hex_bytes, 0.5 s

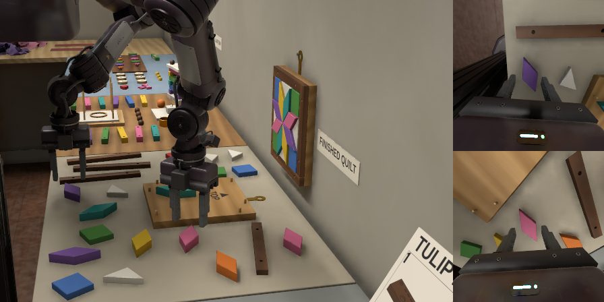R -72 543 1177, 0 100 0, 89 0 -45, 54. L -380 545 1423, 0 100 -1, 98 0 18, 54. Base. Camera 600, 0 32 95, 100 -1 0

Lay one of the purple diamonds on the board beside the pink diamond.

8058059D780080080081B80080080080080080081D800800800
